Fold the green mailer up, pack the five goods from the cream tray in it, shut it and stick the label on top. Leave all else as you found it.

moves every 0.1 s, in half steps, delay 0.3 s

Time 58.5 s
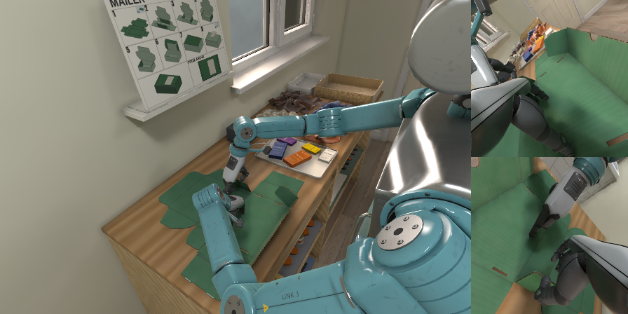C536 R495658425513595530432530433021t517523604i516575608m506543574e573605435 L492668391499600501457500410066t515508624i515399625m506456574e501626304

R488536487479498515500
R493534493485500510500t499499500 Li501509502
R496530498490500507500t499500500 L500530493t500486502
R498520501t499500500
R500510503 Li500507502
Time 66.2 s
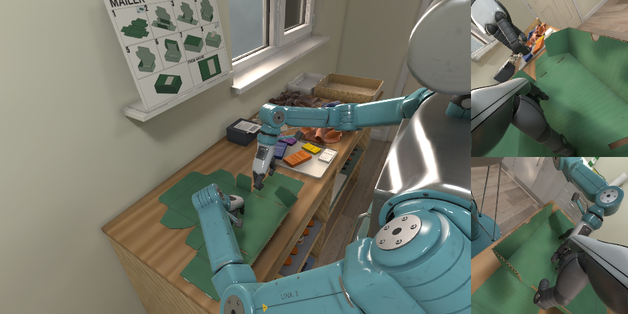C536 R519645414514597519442523422025t517519606i516575608m506543574e590607446 L492668391499600501456500410067t515510624i515399625m506456574e501626304

R496470501490500507500
R497490500
R498500501
hold
Li501513502
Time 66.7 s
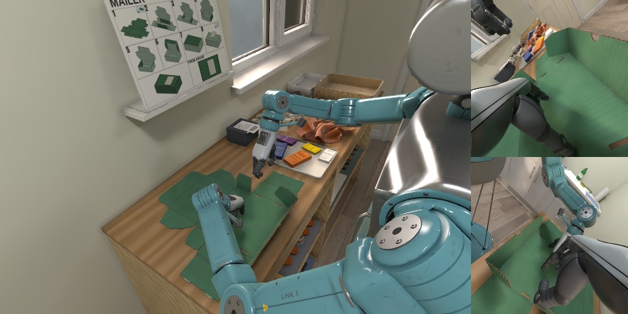C536 R518633413506599509440511420025t517519606i516575608m506543574e592604449 L492668391499600501456501410067t515510624i515399625m506456574e501626304

R512516523496500501500
R540540560491500504500
R564558592489502508500
R571562602489502508500
R567566597489502508500
R560576587489500508500
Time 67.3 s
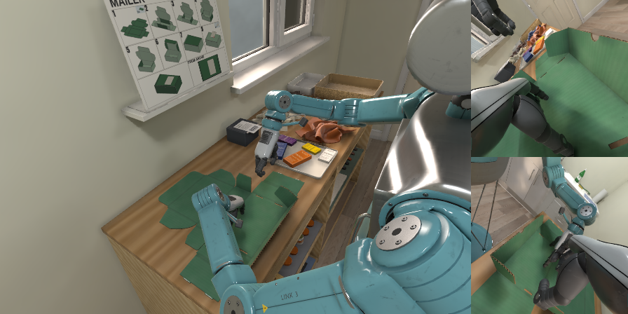C536 R522636418505600506440508420025t517519606i516575608m506543574e598605451 L492668391499600501456501410067t515510624i515399625m506456574e501626304

R551592574487500509500 Lt502484503
R538612556487500509500 Li502513503
R523598535490500507500
R509552516
R501514504 Li501512503
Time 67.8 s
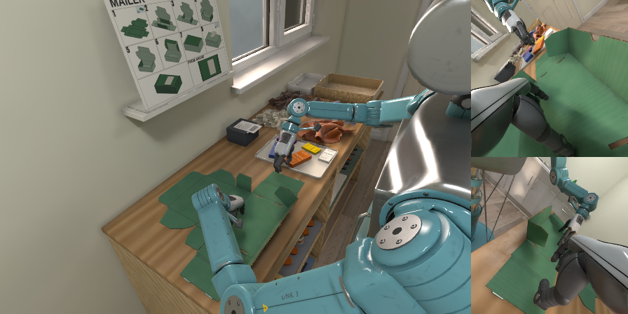C536 R539655442497600495439494421025t517519606i516575608m506543574e621609453 L492668391499600501456501410067t515510624i515399625m506456574e501626304

hold
Lt502485503
R498502501
R497512500 L501532492
R497522500
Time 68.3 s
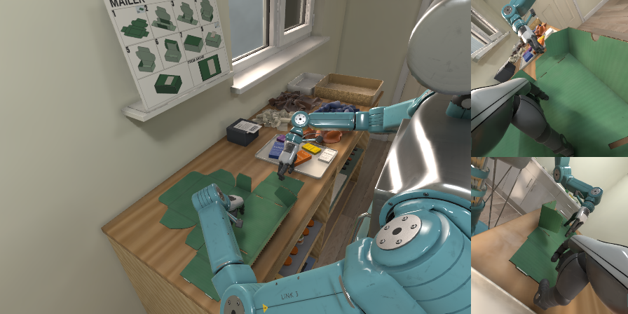C536 R542667446493599490440488421025t517519606i516575608m506543574e623613450 L492668391499600501457500410067t515509624i515400626m506456574e501626304

R497526500 L501534492i501510502
R497522500
R495514496
R493510493 Li501510502
R489510488 L503534498t502485503
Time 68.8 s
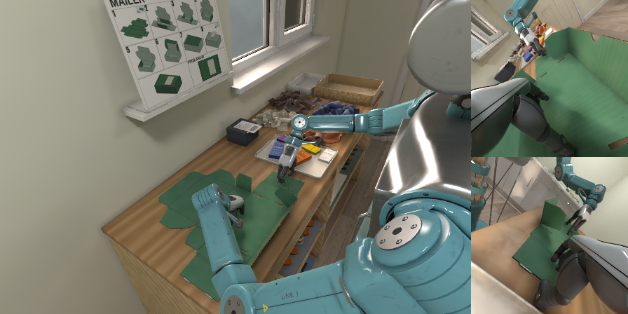C536 R542671446493599490440488421025t517519606i516575608m506543574e622615449 L492668391499600501457501410067t515509624i515400626m506456574e501626304

R487510485497500500500 L504534499
R487510485t499501500 Li501509502
hold
L505534497
Rt498504499 Li502506501
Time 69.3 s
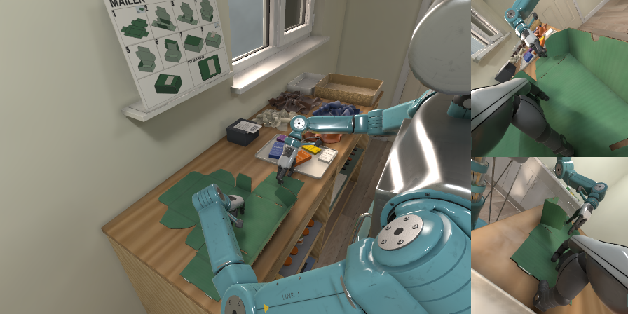C536 R541671445494599492439490421028t517516607i516575608m506543574e621615449 L492668392499600502457502410067t515510624i515402626m506456574e502626304

hold
R491510487t498505499 Li502505501
R490508485498500501500 Li502505502
R488504484500498500500t498506498 Li501504501
R488498484500498497500t498507498
R486494483500498497500t499508498
R486488483503500498500t499509497 Li502501500
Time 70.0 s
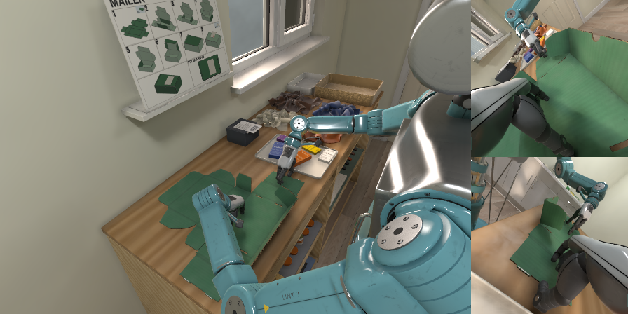C536 R541671445494600492439490422029t517515607i516575608m506543574e621615449 L492668392499600502457502410067t515510624i515402626m506456574e502626304

R486486483503500498500t499510496 Li502500500
Rt499510495 Li502499500
Rt500511494 Li502498499
R488498487 Li501497499
Rt500510494 Li502496499
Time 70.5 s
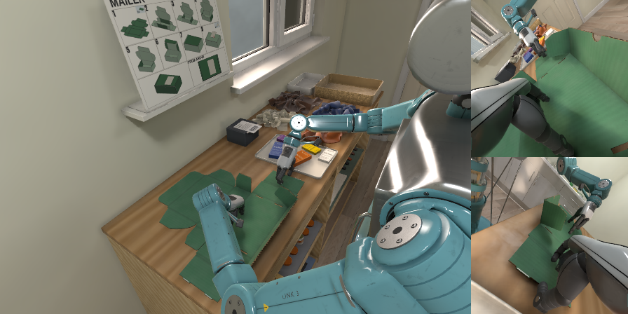C536 R541669444497600496439495421030t516515609i516575608m506543574e621614450 L492668392499600502457501410066t515510623i515404626m506456574e502626304

Rt499509494 Lt503484503i501495498
R486498483 Li501494498
R482488478502498499500t498508494 L505534497i501493498
R480480475507498495500 Li501492497
R476474470507498493500t498508493e481486508
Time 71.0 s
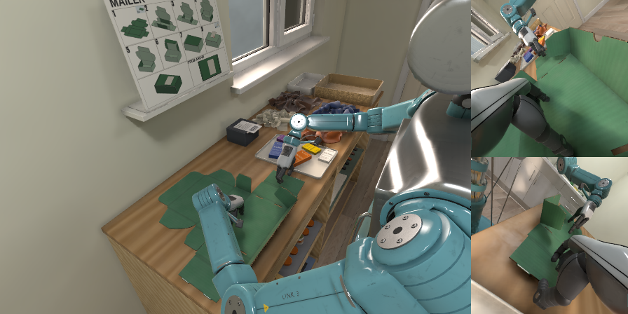C536 R541669444498600497438496421026t518519607i516575608m506543574e621614450 L492668392499600502457501410065t514510624i515404627m506456574e502626304

R475476469507498493500t498507493 Li502491497
R474480464509498491500 Lt504485503i502491496
R473484463509498491500t497506495 Li502490496
R472490461507498493500 Li502489495
R474496464507498493500t497503497 Li501488495
